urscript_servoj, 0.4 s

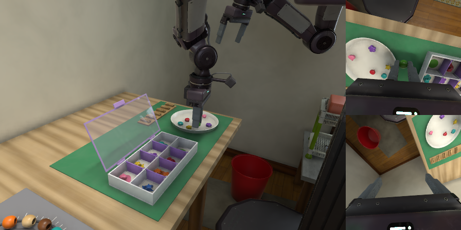R joints 0 13 -34 133 2 -114 49, 377 -73 1066, 26 -4 -96, 25 97 2, 110. L joints 47 60 -92 112 -58 -33 148, 305 250 845, 0 0 -100, -27 96 -1, 21. Torso joints 871. Camera -19 818 1169, 54 -73 -42, -79 -61 3
servoj([-0.0054, 0.2321, -0.5882, 2.3220, 0.0268, -1.9861, 0.8602]) # right
rq_move(0) # right
servoj([0.8222, 1.0546, -1.6059, 1.9495, -1.0071, -0.5842, 2.5786]) # left
rq_move(207) # left
set_torso([0.871])

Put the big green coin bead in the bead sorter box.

servoj([-0.0054, 0.2311, -0.5854, 2.3212, 0.0274, -1.9865, 0.8572]) # right
servoj([0.7942, 1.3124, -1.6135, 1.9591, -0.8660, -0.4587, 2.2073]) # left
rq_move(255) # left
